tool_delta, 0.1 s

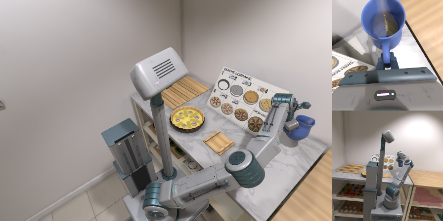R 534 680 561, 42 91 6, 14 0 -99, 13. Base. Camera 820, -7 65 75, 99 10 0

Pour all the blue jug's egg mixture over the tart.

R526515549503510495488 B500500500
